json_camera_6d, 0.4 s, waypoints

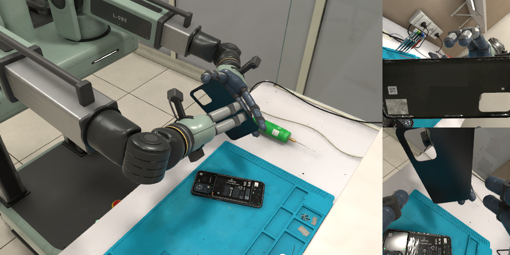R 49 -17 732, 47 -25 85, 81 -28 -52, 84, tips 0 -51 146, 12 50 147, -12 50 147. L 90 -44 766, -2 58 -81, -70 -59 -41, 126, tips 0 89 137, 12 -81 142, -12 -85 140. Camera 648, 0 -76 -65
{"right": {"position": [0.049, -0.017, 0.732], "rotation": [-0.366, -0.928, -0.070, 0.806, -0.279, -0.522], "gripper": 0.084, "thumb": [0.000, -0.051, 0.146], "index": [0.012, 0.050, 0.147], "middle": [-0.012, 0.050, 0.147]}, "left": {"position": [0.090, -0.044, 0.766], "rotation": [0.716, -0.559, -0.417, -0.698, -0.589, -0.407], "gripper": 0.126, "thumb": [0.000, 0.089, 0.137], "index": [0.012, -0.081, 0.142], "middle": [-0.012, -0.085, 0.140]}}

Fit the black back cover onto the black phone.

{"right": {"position": [0.068, -0.028, 0.769], "rotation": [-0.349, -0.934, -0.080, 0.799, -0.252, -0.546], "gripper": 0.084, "thumb": [0.000, -0.051, 0.146], "index": [0.012, 0.050, 0.147], "middle": [-0.012, 0.050, 0.147]}, "left": {"position": [0.090, -0.044, 0.766], "rotation": [0.716, -0.560, -0.418, -0.698, -0.589, -0.407], "gripper": 0.126, "thumb": [0.000, 0.086, 0.139], "index": [0.012, -0.081, 0.142], "middle": [-0.012, -0.079, 0.143]}}
